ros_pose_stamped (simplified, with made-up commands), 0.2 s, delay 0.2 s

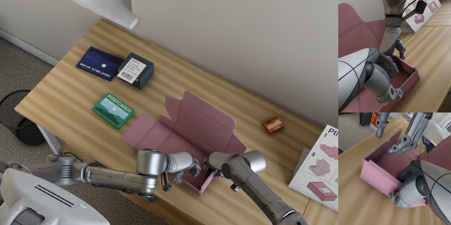R 569 -168 34, -1 -6 -100, 5 100 -6, 3, tips 18 43 132, 24 63 135, 6 63 134, -11 62 131. L 484 -94 100, -2 -18 -98, -90 44 -6, 38, tips 14 -21 134, 25 -77 135, 6 -74 135, -12 -73 131. Base. Camera 57 -236 1323, 44 24 -87, 52 -86 3
right_pose: {position: {x: 0.5689, y: -0.1678, z: 0.0344}, orientation: {x: -0.027, y: -0.999, z: 0.029, w: 0.003}}
right_gripper: {position: 0.0032}
right_thumb: {thumb_x: 0.0175, thumb_y: 0.0432, thumb_z: 0.1320}
right_index: {index_x: 0.0242, index_y: 0.0627, index_z: 0.1352}
right_middle: {middle_x: 0.0058, middle_y: 0.0625, middle_z: 0.1343}
right_ring: {ring_x: -0.0110, ring_y: 0.0618, ring_z: 0.1305}
left_pose: {position: {x: 0.4840, y: -0.0936, z: 0.0997}, orientation: {x: 0.525, y: -0.846, z: 0.073, w: 0.056}}
left_gripper: {position: 0.0384}
left_thumb: {thumb_x: 0.0137, thumb_y: -0.0207, thumb_z: 0.1340}
left_index: {index_x: 0.0251, index_y: -0.0766, index_z: 0.1348}
left_middle: {middle_x: 0.0060, middle_y: -0.0740, middle_z: 0.1348}
left_ring: {ring_x: -0.0116, ring_y: -0.0726, ring_z: 0.1314}
base: {forward: 0.0000, left: 0.0000, turn_left: 0.000}

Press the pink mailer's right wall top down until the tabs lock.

right_pose: {position: {x: 0.5695, y: -0.1684, z: 0.0328}, orientation: {x: -0.029, y: -0.999, z: 0.032, w: 0.002}}
right_gripper: {position: 0.0000}
right_thumb: {thumb_x: 0.0175, thumb_y: 0.0781, thumb_z: 0.1121}
right_index: {index_x: 0.0216, index_y: 0.0435, index_z: 0.1273}
right_middle: {middle_x: 0.0056, middle_y: 0.0537, middle_z: 0.1310}
right_ring: {ring_x: -0.0109, ring_y: 0.0540, ring_z: 0.1270}
left_pose: {position: {x: 0.4807, y: -0.1366, z: 0.0997}, orientation: {x: 0.431, y: -0.896, z: 0.107, w: 0.026}}
left_gripper: {position: 0.0485}
left_thumb: {thumb_x: 0.0130, thumb_y: -0.0175, thumb_z: 0.1336}
left_index: {index_x: 0.0249, index_y: -0.0811, index_z: 0.1353}
left_middle: {middle_x: 0.0060, middle_y: -0.0811, middle_z: 0.1353}
left_ring: {ring_x: -0.0116, ring_y: -0.0819, ring_z: 0.1312}
